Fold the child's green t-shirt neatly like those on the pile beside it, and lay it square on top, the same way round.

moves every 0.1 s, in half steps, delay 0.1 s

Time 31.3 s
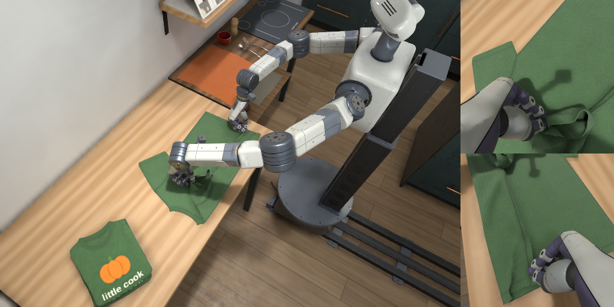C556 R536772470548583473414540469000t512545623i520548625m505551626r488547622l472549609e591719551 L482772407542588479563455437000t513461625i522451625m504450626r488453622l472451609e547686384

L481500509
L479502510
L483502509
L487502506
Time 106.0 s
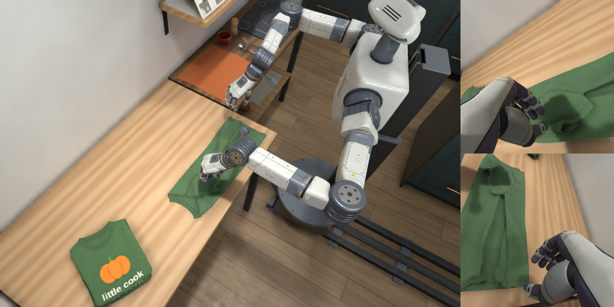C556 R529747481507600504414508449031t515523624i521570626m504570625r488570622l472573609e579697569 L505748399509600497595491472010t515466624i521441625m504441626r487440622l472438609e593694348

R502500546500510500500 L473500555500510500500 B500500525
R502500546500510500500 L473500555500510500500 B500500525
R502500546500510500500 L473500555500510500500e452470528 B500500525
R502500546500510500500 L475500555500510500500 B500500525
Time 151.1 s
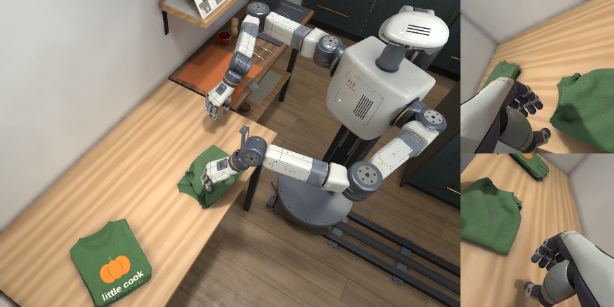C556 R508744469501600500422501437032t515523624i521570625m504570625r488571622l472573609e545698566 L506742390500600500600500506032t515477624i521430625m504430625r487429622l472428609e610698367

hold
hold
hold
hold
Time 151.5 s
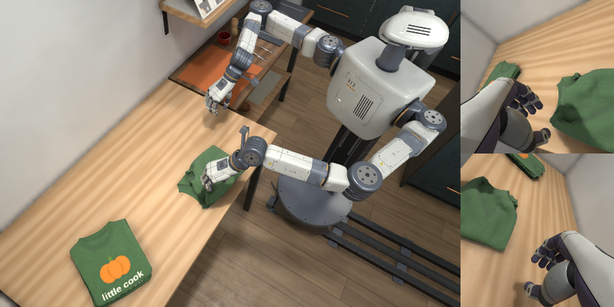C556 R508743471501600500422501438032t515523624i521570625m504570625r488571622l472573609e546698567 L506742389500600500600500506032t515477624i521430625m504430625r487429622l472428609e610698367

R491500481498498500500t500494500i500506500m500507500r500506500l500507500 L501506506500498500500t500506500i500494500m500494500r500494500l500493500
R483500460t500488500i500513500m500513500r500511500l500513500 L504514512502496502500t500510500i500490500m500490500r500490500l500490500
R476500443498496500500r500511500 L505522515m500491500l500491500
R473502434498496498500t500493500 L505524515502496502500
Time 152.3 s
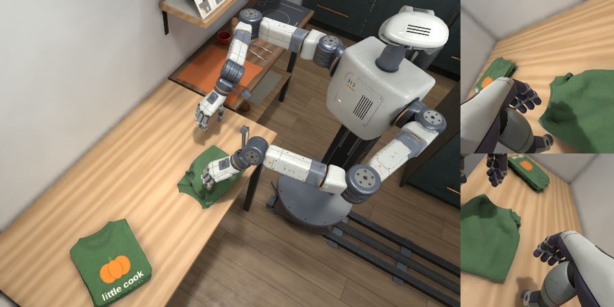C556 R499744451502600497425500434057t515511624i521583625m504583625r488583622l472585609e535699552 L508749395499600503599501512052t515486624i521420625m504420626r487420622l472417609e610701367

R468520416494494499500 L503536520503494504500
R471528422496494501500 L505538515505494503500
R474536429496494499500 L504538513504494501500
R477544435494494499500 L504538510504492501500
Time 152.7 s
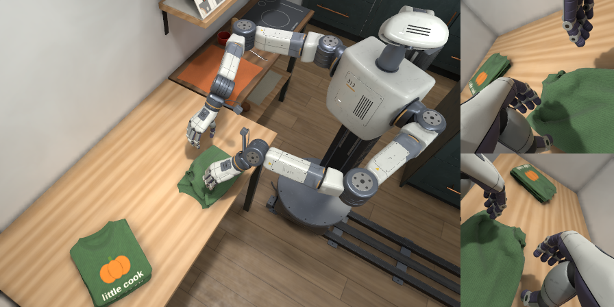C556 R492749432504600494428498430057t515511624i521583625m504583625r488583622l472585609e528702533 L509758399496600506599503517052t515486624i521420625m504420626r487420622l472417609e611707367

R481552444494494499500 L502538510502494502500e501516504
R484558452494494501500 L501538508503494504500e502514502
R487560462496496501500 L501534506503494504500
R491558469496496499500 L501532504502496502500
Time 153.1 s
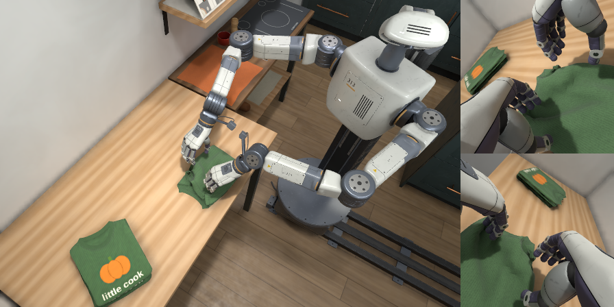C556 R489759422505599490431496428057t515511624i521583625m504583625r488583622l472585609e527706525 L509765401494600508598504521052t515486624i521420625m504420626r487420622l472417609e611710367

R494552475 L500526502502496502500
R495544481498498500500 L500522502502496502500
R498526488498498500500 L500512500
R499510496
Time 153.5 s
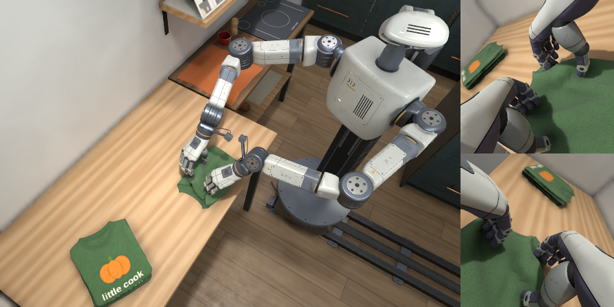C556 R487770417506599489433496426057t515511624i521583625m504583625r488583622l472585609e527712519 L509770401493599509597505524052t515486624i521420625m504420626r487420622l472417609e612714368

hold
hold
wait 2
R500506500 L500506502
R500512500 L500514502
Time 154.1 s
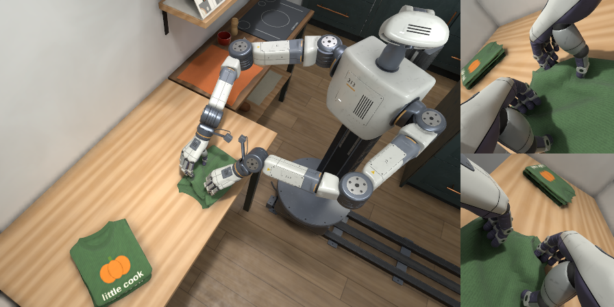C556 R487770417506599488433495426057t515511624i521583625m504583625r488583622l472585609e527712519 L509770401493599509597505524052t515486624i521420625m504420626r487420622l472417609e612714368

R502518498 L498520502
R501520496 L498520500
R502518498 L498514500
R500512500 L500510502
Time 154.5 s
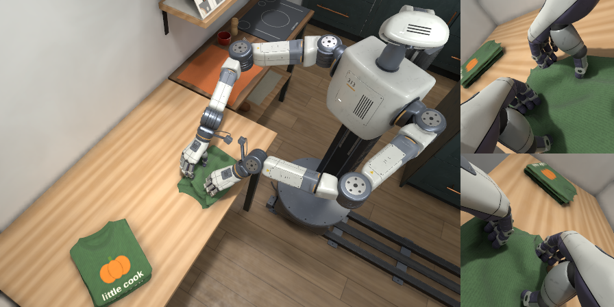C556 R488773417506599488433495426057t515511624i521583625m504583625r488583622l472585609e527714518 L509774401493599509597505524052t515486624i521420625m504420625r487420622l472417609e611716369

R500508500 L500510502
hold
R500508498
hold
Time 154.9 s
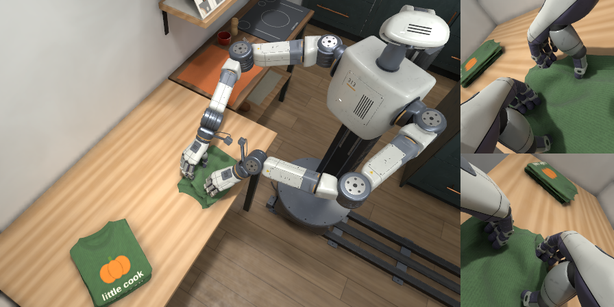C556 R488774416506599489433495426057t515510624i521583625m504583625r488583622l472585609e527714518 L509774402493599509597505524051t515486624i521420625m504420625r487420622l472417609e611716369

R500508500t501500501 L498508500r500499500
R500510500 Lt500501501
hold
hold
Lt501502500i500500501
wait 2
Lr501499500
R500504500t501501500 L498502500
R500492498 L498490500
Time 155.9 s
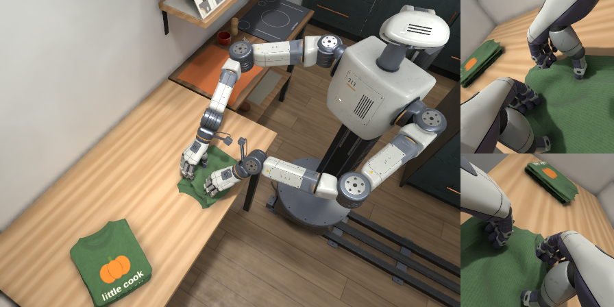C556 R488774416506599489433496426057t515511625i521583625m504583625r488583622l472585609e527714518 L509774402493599509597505524052t515487625i521420626m504420625r488419622l472417609e611716369

R500482500 L498476500i500499499m500499499
R500470500t501500499 L500466502r499500500
R503464506t501500499 L505462507
R506462511 L511462514t500499500m500500501
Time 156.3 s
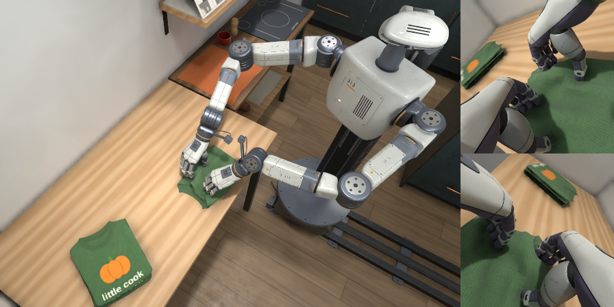C556 R488769417506599489433496426056t515511624i521583625m504583625r488583622l472585609e527712519 L509769402493599509597505524054t515488625i521419625m504419625r488419622l472417609e611713368

R512468520t500499500 L518468523
R515474530 L526474532
R523480539 L532482543i500501500e505488491
R526488546 L537488551e499490496
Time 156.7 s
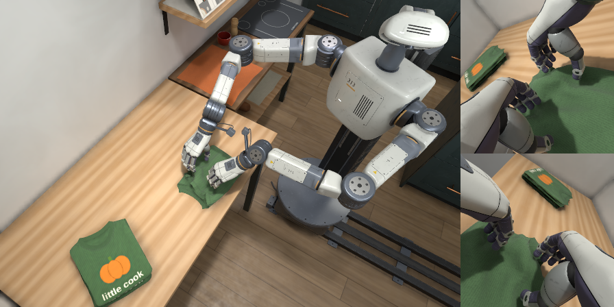C556 R490764420506599488433495426057t516510624i521583625m504583625r488583622l472585609e527710523 L512763406493599509597505524053t515487625i521419625m504419626r487419622l472417609e612712366

R529496550 L538496555
R529506550 L535504553
R525514542 L530512548
R520520535 L527518540
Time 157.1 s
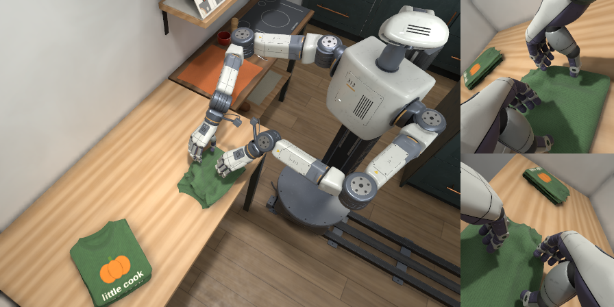C556 R496762430505599488432495426057t516510624i521583625m504583625r488583622l472585609e529709534 L520762417493599509597505524053t515487625i521420625m504419626r487419622l472417609e612711366

R514526526 L520526533
R511530516 L514530522
R505532507 L506532513
R503530504 L505532505e499510504
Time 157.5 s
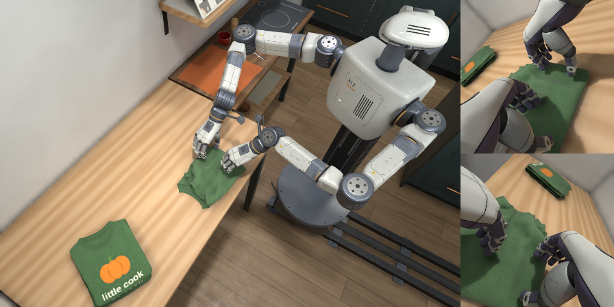C556 R499768436506599488433495426057t516510624i521583625m504583625r488583622l472585609e531710540 L524767424493599509597505524053t515487625i521420625m504419626r487419622l472417609e612716368

R500522502 L502526502
hold
R500502500
hold
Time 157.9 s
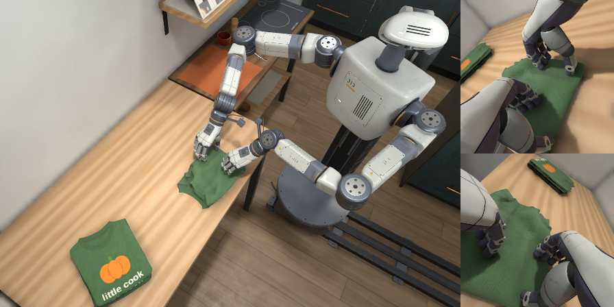C556 R500772436506599488433495426057t516510624i521583625m504583625r488583622l472585609e532712540 L525772425493599509597505524053t515487625i521420625m504419626r487419622l472417609e612716368

L500500500
R500502500 L500502500
R500508500 L500508502
R502514498 L498514502
R502520498 L498520502
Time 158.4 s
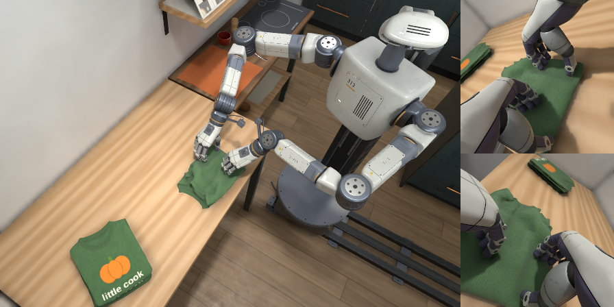C556 R500773436506599488433495426057t516510624i521583625m504583625r488583622l472585609e532712540 L525773425493599509597505524053t515487625i521420625m504419626r487419622l472417609e612717368

R500520498t499500500 L498520500
R500516500 L500516500
R500510500i499500500m500501501 L500512502502500498500
Lm500501500r500501500
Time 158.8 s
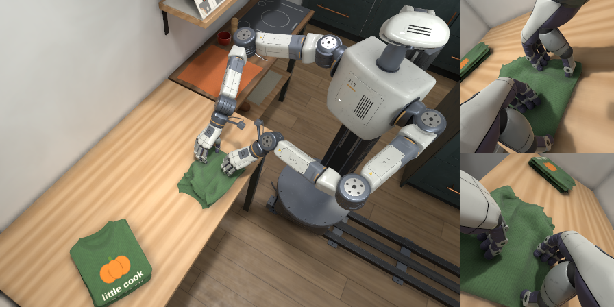C556 R500775436505599488433495426057t516511624i521583625m504582625r488583622l472585609e532713539 L525775425492599509597506524053t515487625i521420625m504419625r487419621l472417609e612718369

Rt499500501 L498508500
Li500500501
Rm500502501
Lr501500500
L500510500i500499500
Rt498500500 Lm501501501
Ri501500500
hold
Rt498500499m501502500
Lr499500501
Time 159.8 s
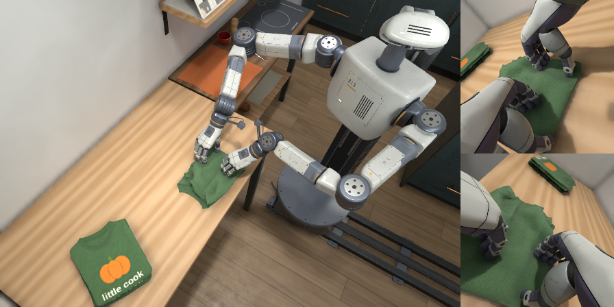C556 R500774436506599488432495426057t515511624i521583625m505583625r488583622l472585609e531713539 L524775425492599509597506524052t515487625i521420626m504420625r488419622l472417609e612719369

hold
Rm500502500 Lm500500501
Li500499499
hold
Ri499499500 Lr500500499
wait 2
Rm499502501
R498508500t499500501 L500508502t500497500i500504501m500504501r500504500l500504500
R500500502500500500500 L500500502t500495500i500505501m500505500r500505500l500505500
R501490504500500502500 L500488502
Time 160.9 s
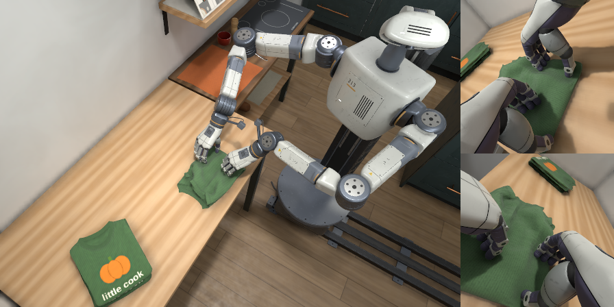C556 R500774436505599488432495426057t515511625i521583625m504583626r488583622l472585609e532713540 L524774425492599509597505524049t516485625i521422626m504421626r487422621l472421609e612718369

R499478504500502502500t499499500 L500476500t500491499i500504499m500503499r500505500l500504500
R501468504499502504500 L502462500500502498500t501481496i500509498m500506498r500505500l500505500
R503462506499502504500i501500500m500499500 L504454501495508505500t501479495i500511498m500506498r500505500l500505500
R504460510499502504500t501500500 L505452503488518512500t499506501i500498501m500500501r500498500l500498500
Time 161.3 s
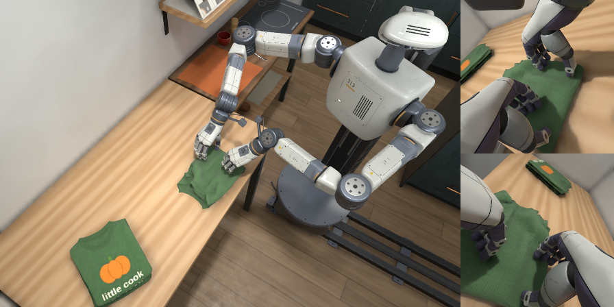C556 R500769437503599488432493427058t514510625i521582625m503585626r488583622l472585609e532711542 L525767425492599508597506521023t516467622i521431624m504428624r487428621l472426609e612715367

R502458514499504504500 L505454503484524515500e507468483
R502464514499504504500 L505462503486522514500e509472482
R502478510m500499499 L502478502e506482489
L500494500498504502500m500499500e503494495
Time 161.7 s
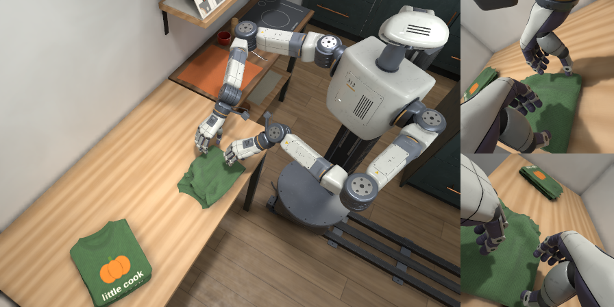C556 R501761439500599487430491429057t515510625i521582625m504583626r488583622l472585609e533708545 L525760425484599501598516507040t515481625i521425626m504425626r487425621l472423609e614710364

hold
hold
hold
hold
R501490508 L502498502495510507500
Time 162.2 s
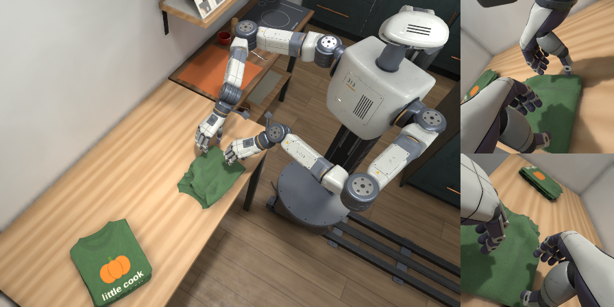C556 R501761439500599487430491429057t515510625i521582625m504583625r488583622l472585609e533708545 L525760425484599501598516507041t515481625i521425626m504425626r487425621l472423609e614710364

R503482516498502502500 L502496502488518512500
R506474521499502504500 L504496501484522515500
R508472525499502504500 L502494502484522515500
R507470529499504504500 L502496502486522514500
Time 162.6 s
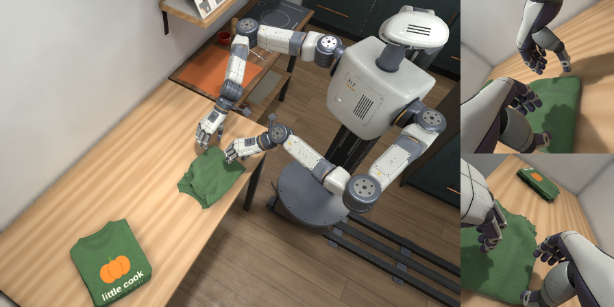C556 R501758442499599486430489430057t515510625i521582625m504583625r488583622l472585609e534707548 L525759426477597497597523495041t515481625i521425626m504425626r487425621l472423609e615709363

R507468531499504504500 L502496502486524514500
R508464533499504504500 L504496501487524516500
R510462537499504504500 L504494501487522516500
R513462538499504506500 L504494501486522514500
